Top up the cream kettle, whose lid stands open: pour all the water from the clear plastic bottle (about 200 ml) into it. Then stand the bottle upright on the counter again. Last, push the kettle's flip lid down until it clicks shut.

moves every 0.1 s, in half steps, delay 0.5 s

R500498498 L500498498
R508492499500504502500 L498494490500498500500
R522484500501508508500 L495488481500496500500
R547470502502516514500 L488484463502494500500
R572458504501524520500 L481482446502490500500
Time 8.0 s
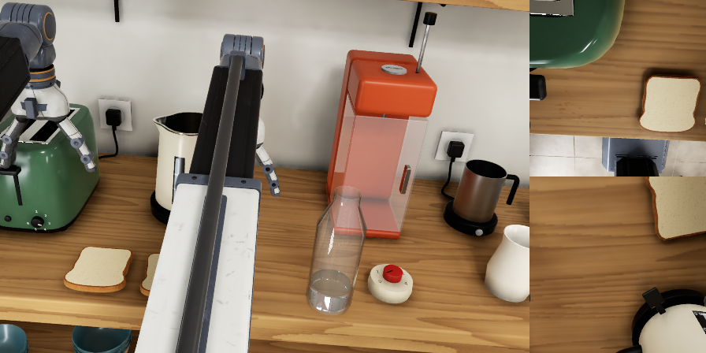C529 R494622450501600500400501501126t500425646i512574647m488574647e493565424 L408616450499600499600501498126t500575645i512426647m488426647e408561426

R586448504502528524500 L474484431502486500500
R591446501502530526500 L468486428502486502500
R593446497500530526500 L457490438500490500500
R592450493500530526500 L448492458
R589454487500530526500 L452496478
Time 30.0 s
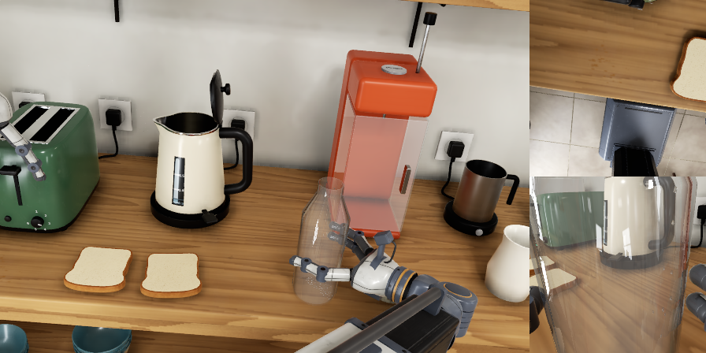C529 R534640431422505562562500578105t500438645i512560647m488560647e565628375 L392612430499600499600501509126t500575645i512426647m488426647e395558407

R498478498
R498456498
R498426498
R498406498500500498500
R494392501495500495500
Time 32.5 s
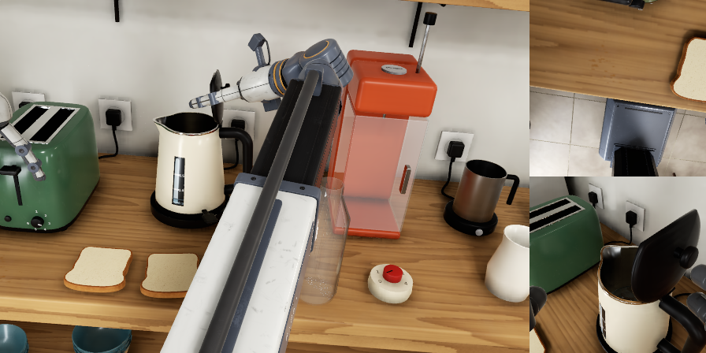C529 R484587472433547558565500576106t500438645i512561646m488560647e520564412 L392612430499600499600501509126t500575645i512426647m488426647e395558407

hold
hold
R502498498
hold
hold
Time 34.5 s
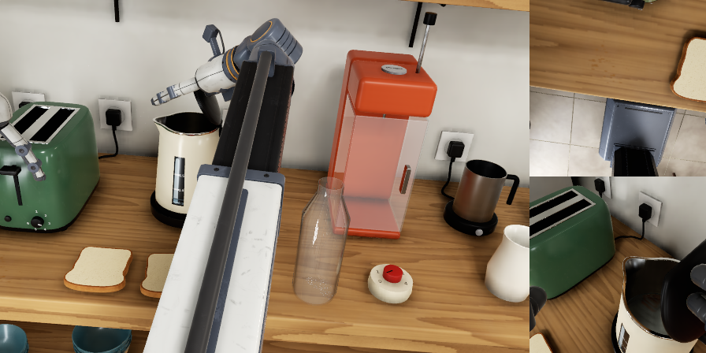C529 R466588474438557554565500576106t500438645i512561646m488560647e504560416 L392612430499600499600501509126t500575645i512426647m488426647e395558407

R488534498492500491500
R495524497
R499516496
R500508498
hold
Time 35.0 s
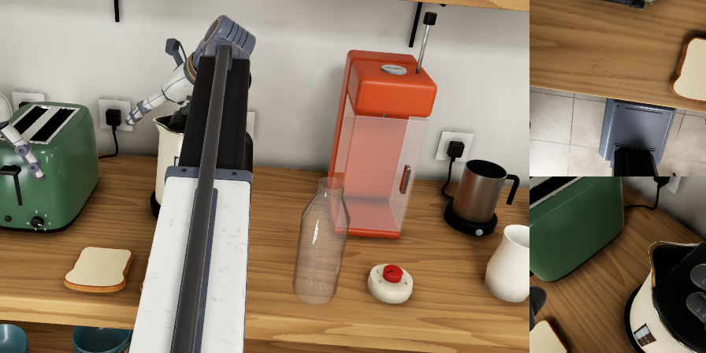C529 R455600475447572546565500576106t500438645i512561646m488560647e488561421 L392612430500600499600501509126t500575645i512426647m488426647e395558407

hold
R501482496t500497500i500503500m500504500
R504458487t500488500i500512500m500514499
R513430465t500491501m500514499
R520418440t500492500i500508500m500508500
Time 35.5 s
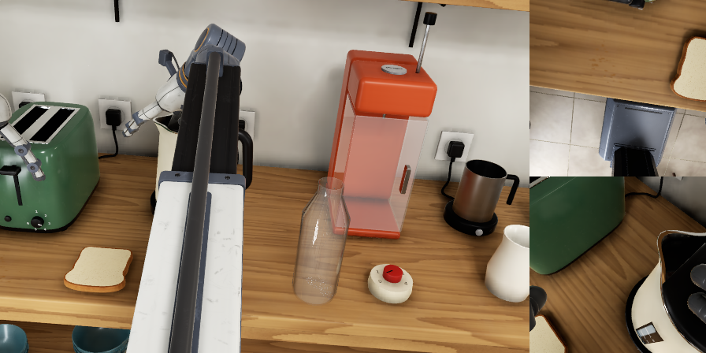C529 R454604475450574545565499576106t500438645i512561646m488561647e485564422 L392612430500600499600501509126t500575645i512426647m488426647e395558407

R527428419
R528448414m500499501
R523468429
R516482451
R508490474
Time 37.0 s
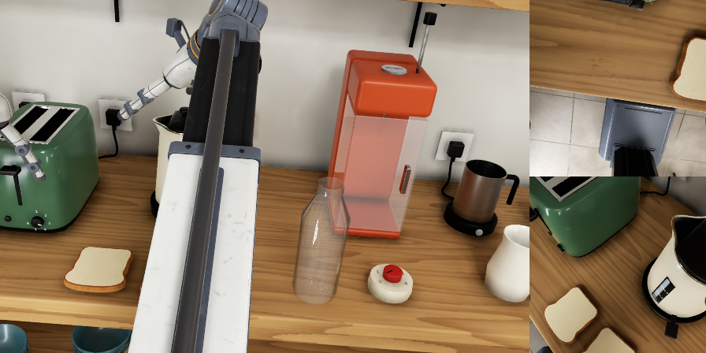C529 R461585453449574544566500576126t500425646i512574647m488574647e491549403 L392612430500600499600501509126t500575645i512426647m488426647e395558407

hold
hold
hold
hold
hold
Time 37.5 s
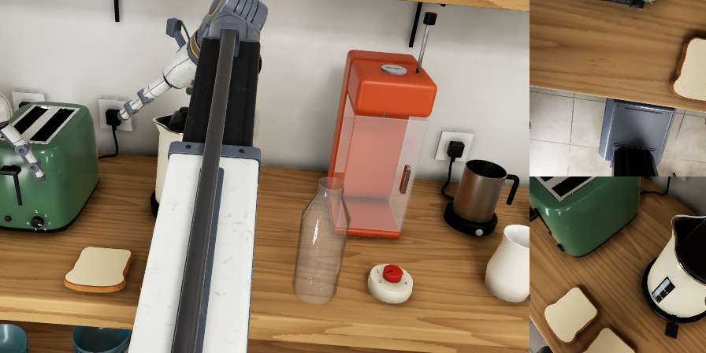C529 R461585453449574544566500576126t500425646i512574647m488574647e491549403 L392612430500600499600501509126t500575645i512426647m488426647e395558407

hold
hold
hold
hold
hold
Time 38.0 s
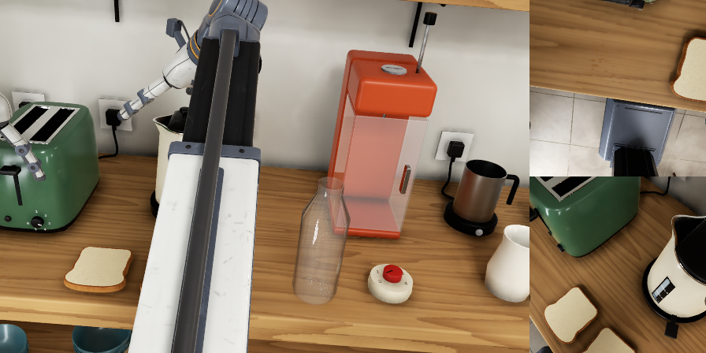C529 R461585453449574544566500576126t500425646i512574647m488574647e491549403 L392612430500600499600501509126t500575645i512426647m488426647e395558407

done
